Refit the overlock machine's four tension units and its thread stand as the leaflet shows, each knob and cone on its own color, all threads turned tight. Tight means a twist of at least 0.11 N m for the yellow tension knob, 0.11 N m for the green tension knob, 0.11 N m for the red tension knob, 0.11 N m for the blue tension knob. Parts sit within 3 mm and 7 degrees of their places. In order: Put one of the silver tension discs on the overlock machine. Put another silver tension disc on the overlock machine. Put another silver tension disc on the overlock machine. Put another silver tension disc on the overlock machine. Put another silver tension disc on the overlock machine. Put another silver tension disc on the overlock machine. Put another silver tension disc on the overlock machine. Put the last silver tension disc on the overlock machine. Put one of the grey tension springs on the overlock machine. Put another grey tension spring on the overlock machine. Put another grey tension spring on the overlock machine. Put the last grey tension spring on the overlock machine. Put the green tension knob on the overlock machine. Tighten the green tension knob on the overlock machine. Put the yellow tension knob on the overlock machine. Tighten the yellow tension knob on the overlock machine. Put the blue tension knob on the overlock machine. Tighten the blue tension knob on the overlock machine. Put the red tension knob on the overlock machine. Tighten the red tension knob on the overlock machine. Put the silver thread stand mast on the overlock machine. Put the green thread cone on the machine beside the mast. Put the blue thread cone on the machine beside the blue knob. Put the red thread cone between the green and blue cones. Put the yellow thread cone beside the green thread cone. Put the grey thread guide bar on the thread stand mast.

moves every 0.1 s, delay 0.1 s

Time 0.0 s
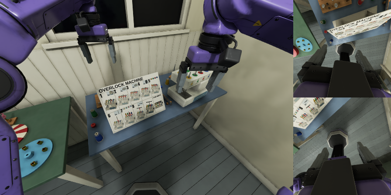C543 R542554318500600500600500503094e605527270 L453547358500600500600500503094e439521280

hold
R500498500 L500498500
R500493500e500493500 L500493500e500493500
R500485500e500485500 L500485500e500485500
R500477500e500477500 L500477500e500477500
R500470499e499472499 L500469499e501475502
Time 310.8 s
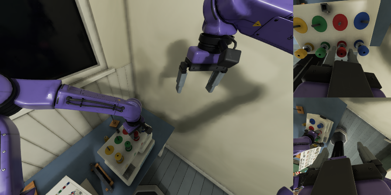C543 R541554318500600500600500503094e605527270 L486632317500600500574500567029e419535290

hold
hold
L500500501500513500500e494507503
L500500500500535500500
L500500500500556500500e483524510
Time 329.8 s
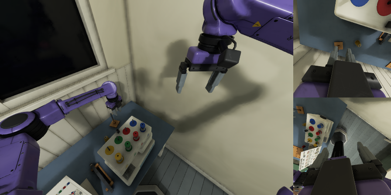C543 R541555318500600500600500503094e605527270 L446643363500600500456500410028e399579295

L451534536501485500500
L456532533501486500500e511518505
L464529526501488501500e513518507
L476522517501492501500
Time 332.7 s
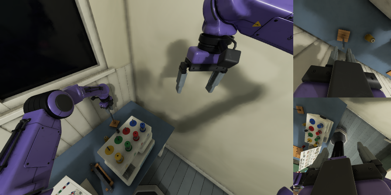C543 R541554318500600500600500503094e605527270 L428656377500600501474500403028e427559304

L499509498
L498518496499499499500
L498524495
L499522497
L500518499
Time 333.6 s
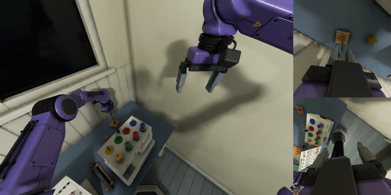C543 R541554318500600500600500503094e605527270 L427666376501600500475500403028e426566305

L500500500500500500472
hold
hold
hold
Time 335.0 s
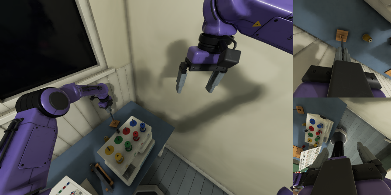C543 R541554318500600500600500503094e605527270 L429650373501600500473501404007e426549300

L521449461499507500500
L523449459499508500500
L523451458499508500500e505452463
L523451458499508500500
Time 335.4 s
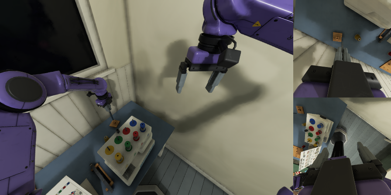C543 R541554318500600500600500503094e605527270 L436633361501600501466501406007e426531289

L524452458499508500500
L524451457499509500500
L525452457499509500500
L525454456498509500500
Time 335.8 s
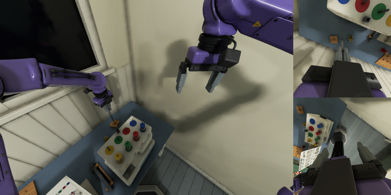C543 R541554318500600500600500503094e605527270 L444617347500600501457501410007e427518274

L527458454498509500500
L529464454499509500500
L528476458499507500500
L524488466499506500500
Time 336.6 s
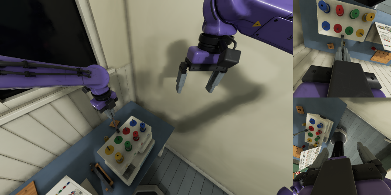C543 R541554318500600500600500503094e605527270 L458602325500600500445500417007e428509256

hold
hold
hold
L500503500
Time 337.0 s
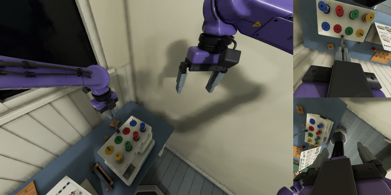C543 R541554318500600500600500503094e605527270 L458602325501600499445500417007e428509257

L501507500
L501511500
L501511500
hold
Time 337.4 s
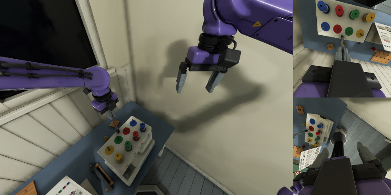C543 R541554318500600500600500503094e605527270 L458604325500600499445500417007e429510258

L500506499
L500506500
hold
hold
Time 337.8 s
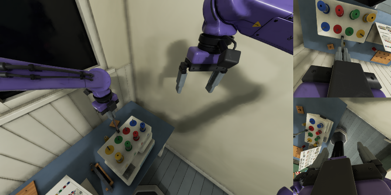C543 R541554318500600500600500503094e605527271 L458604326500600500445500417007e429510258

L500502500
L500499500
L499497501
L498497501
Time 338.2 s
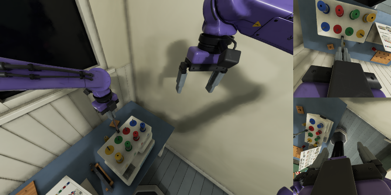C543 R541554318500600500600500503094e605527270 L458604325500600500445500417007e429510257

L498497501
hold
hold
hold
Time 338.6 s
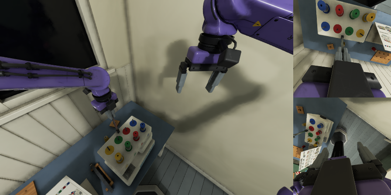C543 R541554318500600500600500503094e605527270 L458603326500600499445500417007e428510257

hold
L500502500
L500504500
L500506500
L500506500
hold
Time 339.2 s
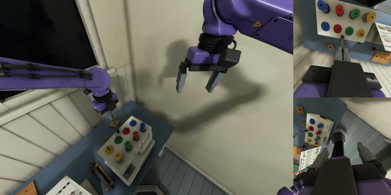C543 R541554318500600500600500503094e605527270 L458605326500600499445500417007e428510258

hold
L500501500
hold
hold
L500507500
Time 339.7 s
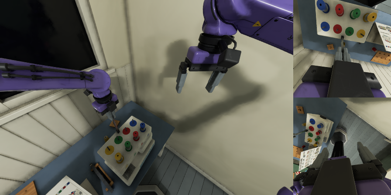C543 R541554318500600500600500503094e605527270 L458605326501600499445500417007e428510258

L500513500
L500517500
L500515500
hold
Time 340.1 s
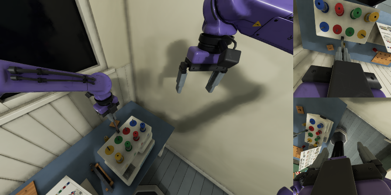C543 R541554318500600500600500503094e605527270 L458610326500600499445500417007e429511261

hold
hold
L500500500
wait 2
L500500500500501500521
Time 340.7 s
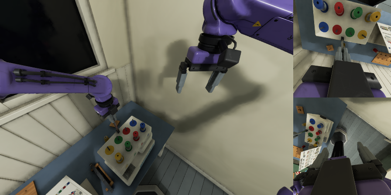C543 R541554318500600500600500503094e605527270 L458611326500600499445500417007e429511261

hold
hold
hold
L500496500
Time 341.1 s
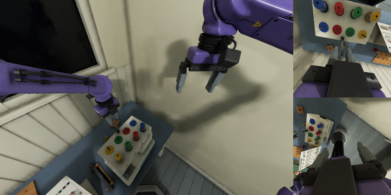C543 R541554318500600500600500503094e605527270 L458611326500600499444500417028e429511261

L500489500
L500478500e501496488
L500468500
L500465499
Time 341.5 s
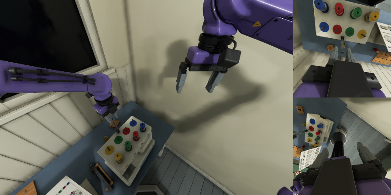C543 R541554318500600500600500503094e605527270 L458607326501600500444500417028e429510258

L500469499
L500478500
hold
hold
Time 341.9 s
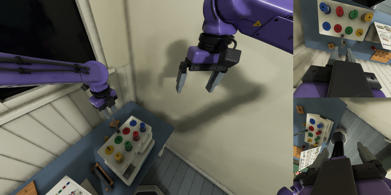C543 R541554318500600500600500503094e605527270 L458597326501600500444500417028e428509255

hold
hold
hold
hold
B500500501
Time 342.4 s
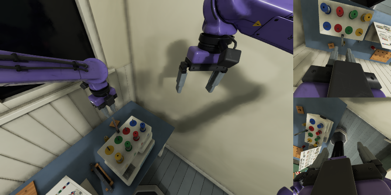C543 R541554318500600500600500503094e605527270 L458596326500600499444500417028e428509255

B498500506
B495500517
B491500529
R497499498 L498499498 B487500540
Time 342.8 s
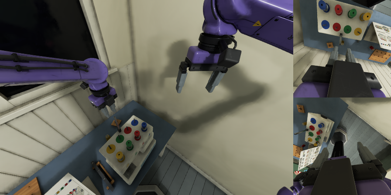C543 R541554318500600500600500503094e604527270 L458597326500600499444499417028e428509254

L497499497 B484499549
B481499558
L499500498500499500500 B479499565
B477499572
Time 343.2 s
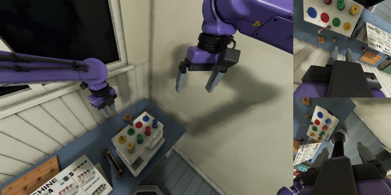C543 R541554318500600500600500503094e605527270 L457597325501600499444500417028e428509254

L500500499 B477499577
B476499579
R499500500 B476498580
B476499579
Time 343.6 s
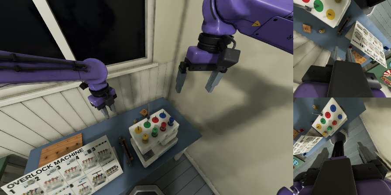C543 R541554318500600500600500503094e605527270 L457597325500600499445500417028e428509254

B478499574
B479499568
R502500500 B482499563
B484499554
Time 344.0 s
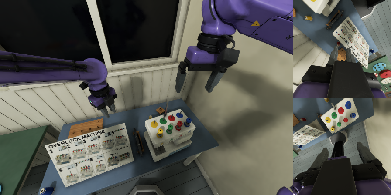C543 R541554318500600500600500503094e604527271 L457597325501600499445500417028e428509254

L501500501 B488499544
B491500533
R502500500 B495500521
L502500502
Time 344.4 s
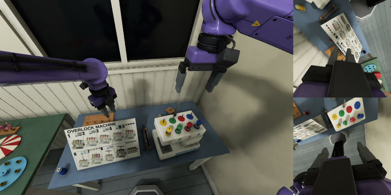C543 R541554318500600500600500503094e605527271 L458597326501600499445500417028e428509255

L502500501500501500500
L502500501
hold
hold
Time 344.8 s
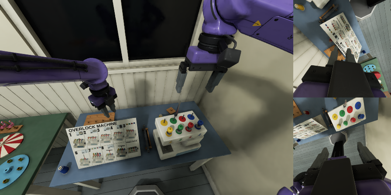C543 R541554318500600500600500503094e604527270 L458597326501600499444500417028e428509254

hold
hold
R501500500
hold
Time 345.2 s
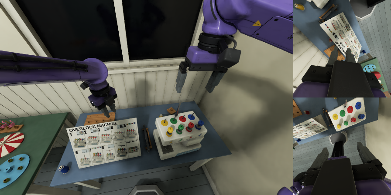C543 R541554318500600500600500503094e605527270 L458597326501600499444500417028e428509254

hold
hold
L489506507500498500522
L478513514500496500500
L463524523500493500500
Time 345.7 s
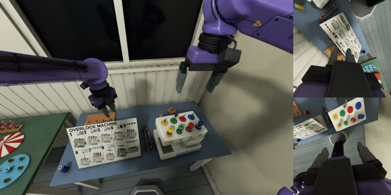C543 R541554318500600500600500503094e605527270 L456597327501600499445500417050e427509256

L454533527500492500500
L448539529500490500500
L446541528500490500500
L445541526501490501500
